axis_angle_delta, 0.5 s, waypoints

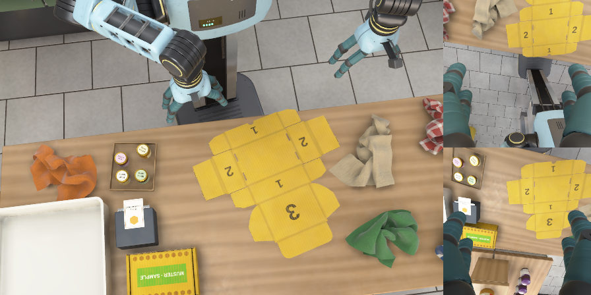R 430 -158 493, -1 3 -100, -4 100 3, 112, tips 19 -66 131, 19 66 131, -19 66 131, -19 -66 131. L 452 238 537, 0 0 -100, 0 -100 0, 112, tips 19 66 131, 19 -66 131, -19 -66 131, -19 66 131. Base. Camera 863 -200 1411, -32 7 -94, 27 96 -2

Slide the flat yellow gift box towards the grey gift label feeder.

right position: -0.5 11.1 -7.8; rotation: 0.73 0.04 0.69 40.8
left position: 0.0 0.0 0.0
base: 0.0 0.0 0.0
